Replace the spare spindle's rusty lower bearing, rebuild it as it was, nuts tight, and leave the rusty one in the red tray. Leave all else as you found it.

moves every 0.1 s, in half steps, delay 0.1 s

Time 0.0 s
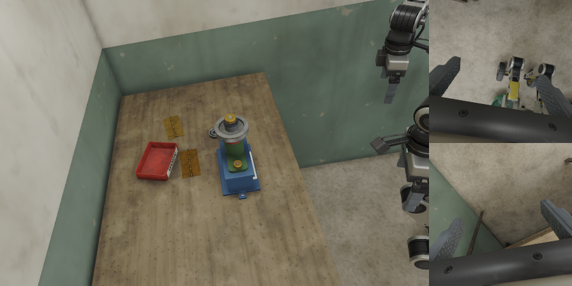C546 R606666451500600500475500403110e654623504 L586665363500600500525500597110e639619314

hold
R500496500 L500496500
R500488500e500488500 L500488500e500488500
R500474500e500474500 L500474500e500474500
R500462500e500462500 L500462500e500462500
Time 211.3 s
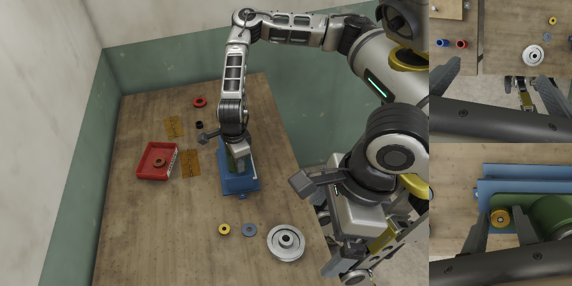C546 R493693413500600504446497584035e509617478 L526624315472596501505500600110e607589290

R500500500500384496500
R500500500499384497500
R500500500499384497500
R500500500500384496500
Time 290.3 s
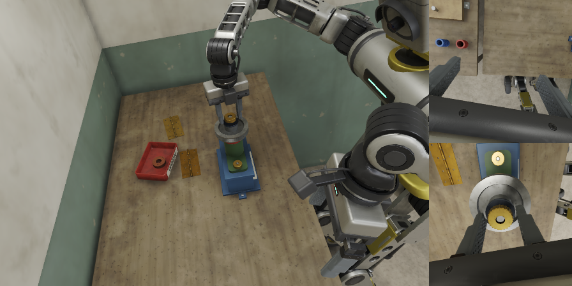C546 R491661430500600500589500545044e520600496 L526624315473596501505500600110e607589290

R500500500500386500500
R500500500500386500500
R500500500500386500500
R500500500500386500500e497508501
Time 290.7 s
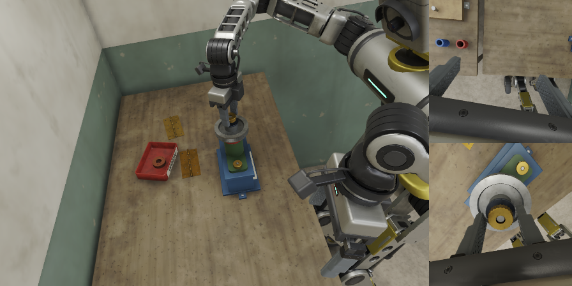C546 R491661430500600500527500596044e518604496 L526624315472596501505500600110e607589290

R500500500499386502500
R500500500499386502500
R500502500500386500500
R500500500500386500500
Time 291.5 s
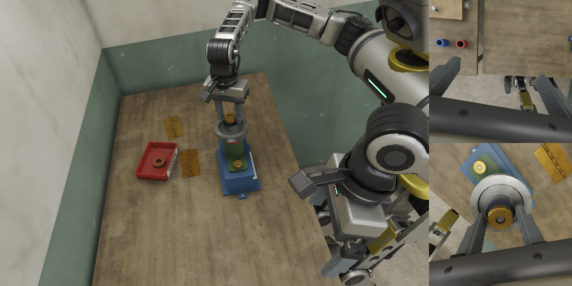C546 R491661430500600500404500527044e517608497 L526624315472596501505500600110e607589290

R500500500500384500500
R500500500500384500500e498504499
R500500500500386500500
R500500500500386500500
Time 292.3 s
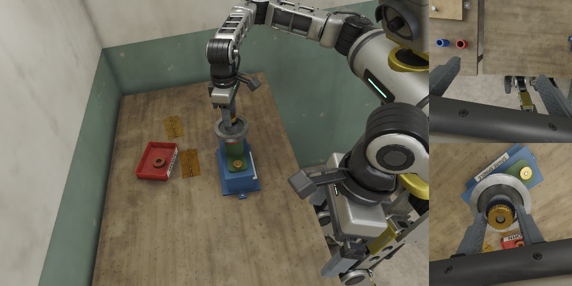C546 R491661430500600500493500400044e516613497 L526624315472596501505500600110e607589290

R500500500500386500500
R500500500500392500500
R500500500500424500500
R500500500500460500460
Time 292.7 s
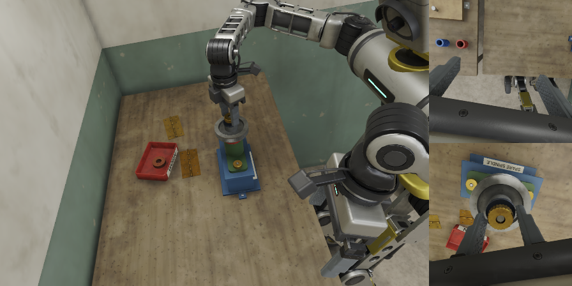C546 R491661430500600500558500418044e516615497 L526624315473596501505500600110e607589290

R500500500500486500460
R500500500500496500468
hold
R500500500500508500500e502492501
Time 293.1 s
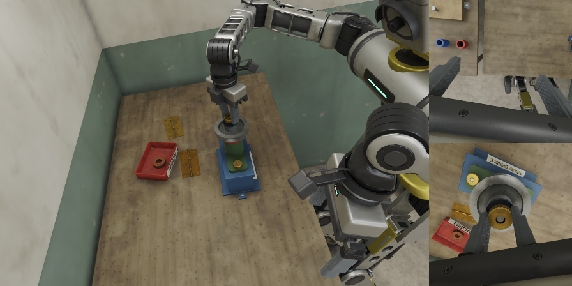C546 R491661430500600500566500425031e516615497 L526624315472596501505500600110e607589290

R500500500500548500500e504486502
R500500500500590500500
R500500500500612500500
R500500500500616500500
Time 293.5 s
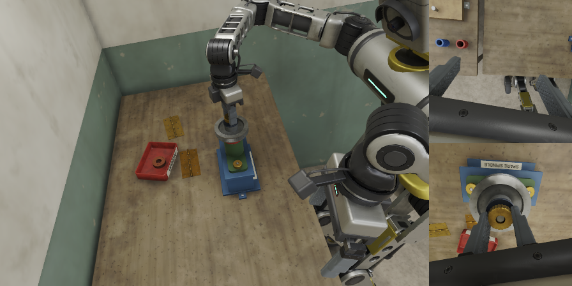C546 R491661430500600500518500402031e516613497 L526624315473596501505500600110e607589290

R500500500500616500500
R500500500500616500500
R500500500500616500500e503486499
R500500500500616500500
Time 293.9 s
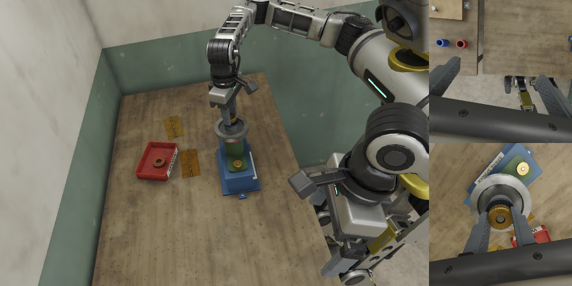C546 R491661430500600500438500421031e516612497 L526623315472596501505500600110e607589290

R500500500500616500500
R500500500500616500500
R500500500500616500500e503488499
R500500500500616500500
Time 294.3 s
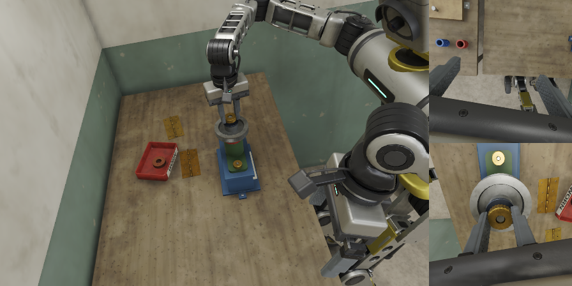C546 R491661430500600500401500483031e517610497 L526624315472596501505500600110e607589290

R500500500500616500500
R500500500500616500500e504484497
R500500500500616500500
R500500500500616500500
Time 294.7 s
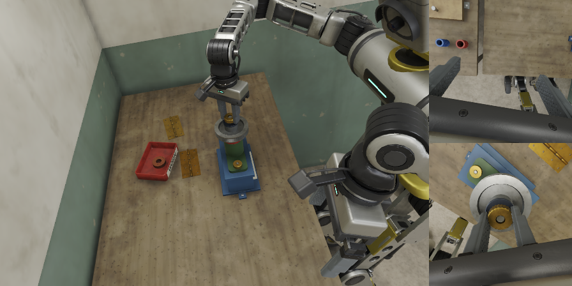C546 R491661430500600500429500571031e518607497 L526624315472596501505500600110e607589290

R500500500500616500500
R500500500500616500500
R500500500500616500500e504484497
R500500500500616500500
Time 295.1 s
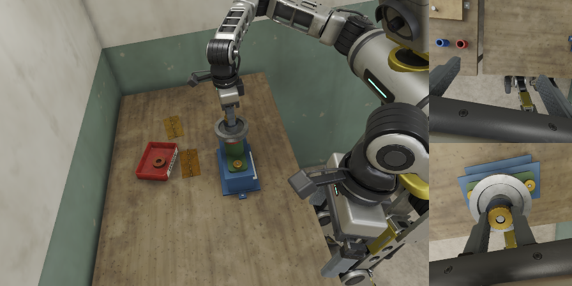C546 R491661430500600500506500600031e518604496 L526623315472596501505500600110e607589290

R500500500500616500500
R500500500500616500500
R500500500500616500500e506482497
R500500500500616500500
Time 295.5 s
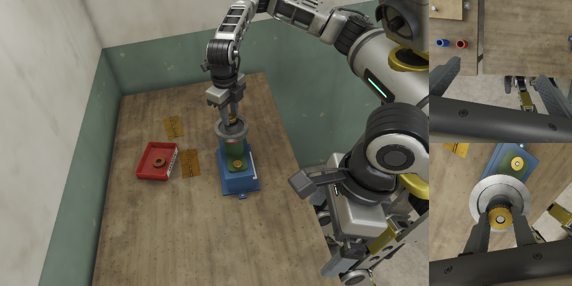C546 R491661430500600500579500562031e519601496 L526624315473596501505500600110e607589290

R500500500500616500500
R500500500500608500500
R500500500500568500500
R500500500500526500500
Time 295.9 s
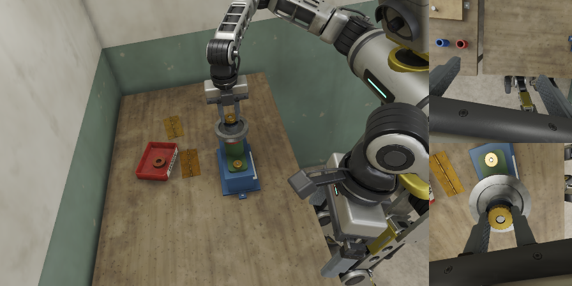C546 R491661430500600500600500496031e520599495 L526624315472596501505500600110e607589290

hold
hold
R500500500500500500513
hold
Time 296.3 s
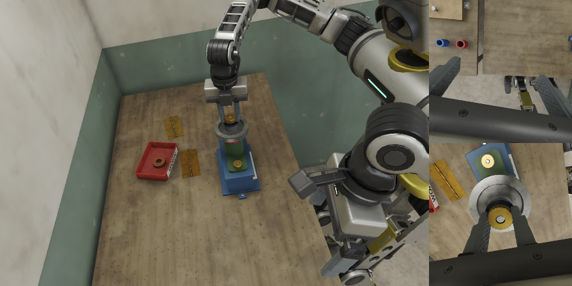C546 R491661430500600500600500493042e520599495 L526624315472596501505500600110e607589290

hold
hold
R500500500500492500500
R500500500500454500500
R500500500500412500500e496510503
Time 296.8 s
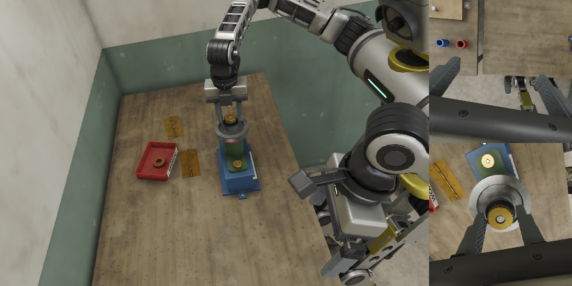C546 R491661430500600500600500499044e520600495 L526624315472596501505500600110e607589290

R499502502500390500500
R500500500500386500500
R500500500500386500500
R498500499500386500500e497508501
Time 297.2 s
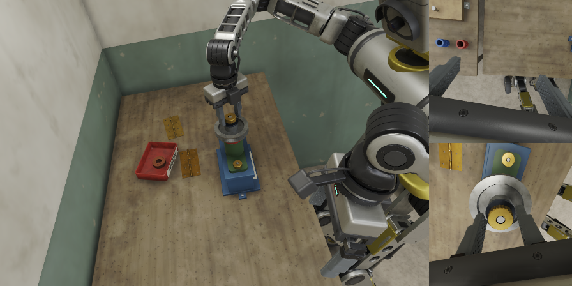C546 R491661430500600500571500570044e519603496 L526624315472596501505500600110e607589290

R500500500500386500500
R500500500500384500500
R500500500500384500500
R500500500500386500500
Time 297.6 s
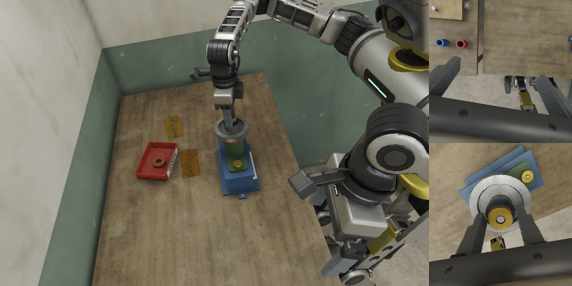C546 R491661430500600500495500600044e518605496 L526624315472596501505500600110e607589290

R500500500500386500500e497510501
R500500500500386500500
R500500500500386500500
R500500500500386500500e499506502
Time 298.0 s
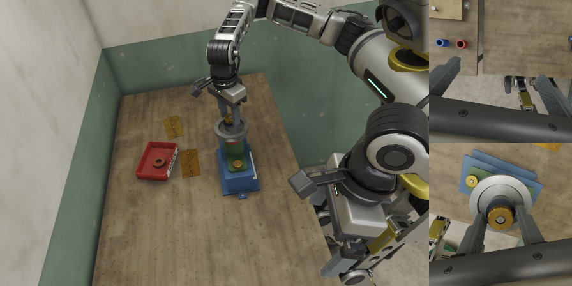C546 R491661430500600500423500564044e517608497 L526624315472596501505500600110e607589290

R500500500498386499500
R500500500498386499500
R500502500500386500500
R500500500500386500500
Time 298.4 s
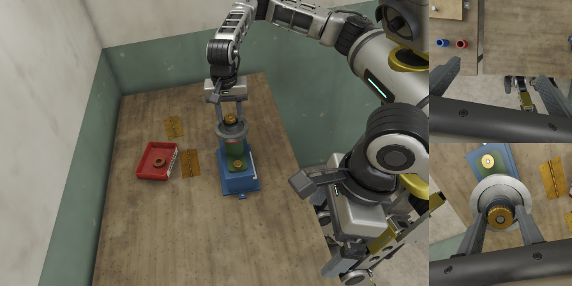C546 R491661430500600500400500496044e517609497 L526624315472596501505500600110e607589290

R500500500500386500500e499506502
R500500500500386500500
R500500500500386500500
R500500500500386500500
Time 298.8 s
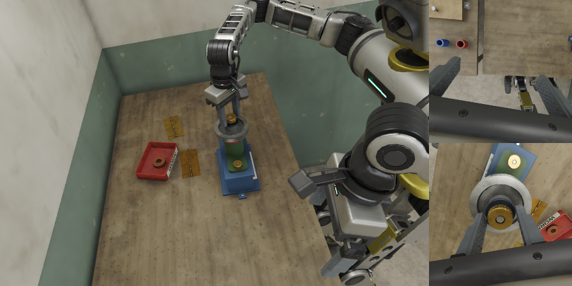C546 R491661430500600500444500417044e516612497 L526623315472596501505500600110e607589290

R500500500500386500500e499508502
R500500500500386500500
R500500500500386500500
R500500500500392500500e498506499
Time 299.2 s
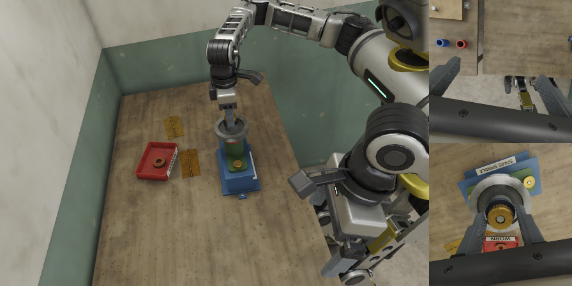C546 R491661430500600500524500403044e516614497 L526624315472596501505500600110e607589290

R500500500500424500500
R500500500500460500460
R500500500500484500460
R500500500500496500465
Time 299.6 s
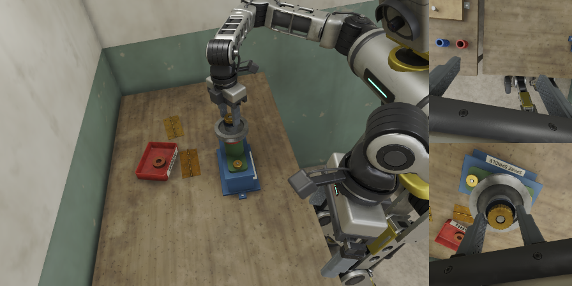C546 R491661430500600500566500425031e516615497 L526624315472596501505500600110e607589290

hold
R500500500500508500500
R500500500500548500500
R500500500500590500500
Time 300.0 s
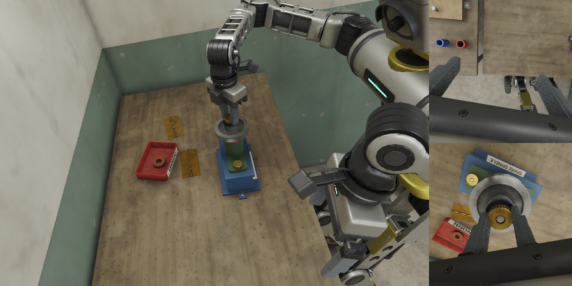C546 R491661430500600500562500421031e516615497 L526624315472596501505500600110e607589290

R500500500500612500500e504488502
R500500500500616500500
R500500500500616500500
R500500500500616500500
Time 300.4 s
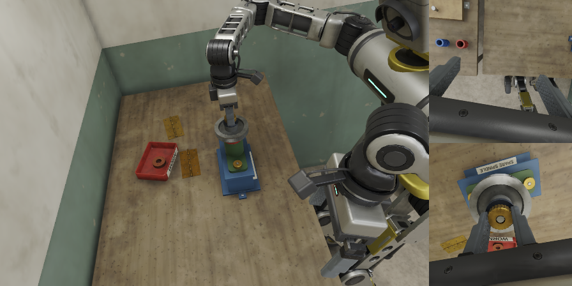C546 R491662430500600500486500401031e516613497 L526624315473596501505500600110e607589290

R500500500500616500500e503488499
R500500500500616500500
R500500500500616500500
R500500500500616500500
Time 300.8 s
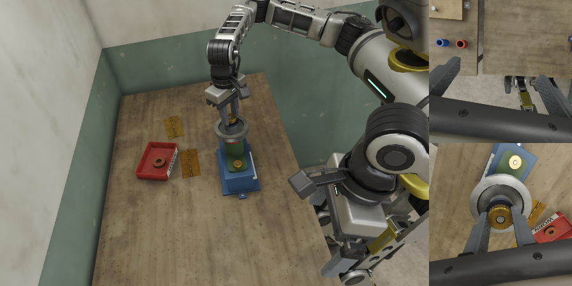C546 R491662430500600500423500436031e517611497 L526624315472596501505500600110e607589290

R500500500500616500500e503486499
R500500500500616500500
R500500500500616500500
R500500500500616500500
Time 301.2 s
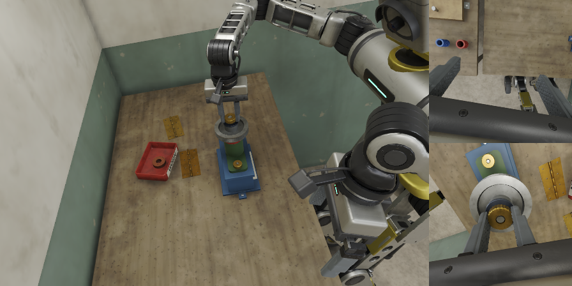C546 R491662430500600500403500525031e517609497 L526623315472596501505500600110e607589290

R500500500500616500500e504484497
R500500500500616500500
R500500500500616500500
R500500500500616500500
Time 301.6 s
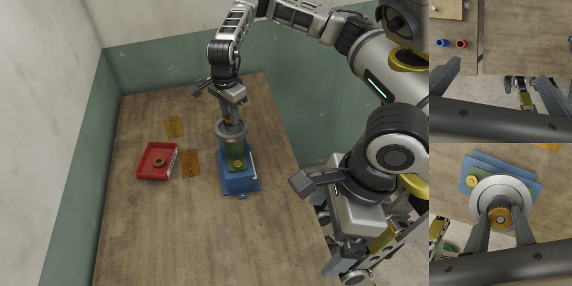C546 R491662430500600500455500589031e518606497 L526624315472596501505500600110e607589290

R500500500500616500500e504486497
R500500500500616500500
R500500500500616500500
R500500500500616500500
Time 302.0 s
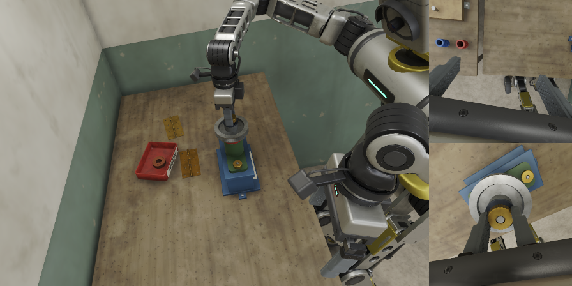C546 R491662430500600500537500593031e518604496 L526624315473596501505500600110e607589290

R500500500500616500500e505482498
R500500500500616500500
R500500500500616500500
R500500500500608500500
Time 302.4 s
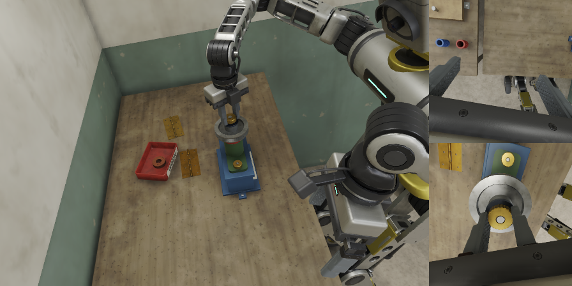C546 R491662430500600500594500534031e519600495 L526623315472596501505500600110e607589290

R500500500500568500500
R500500500500526500500
hold
hold
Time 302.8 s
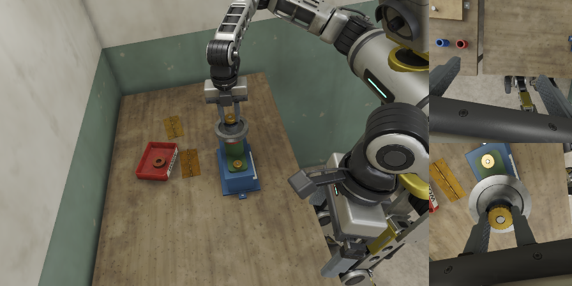C546 R491662430500600500600500494031e520599495 L526624315473596501505500600110e607589290

R500500500500500500513
hold
hold
hold
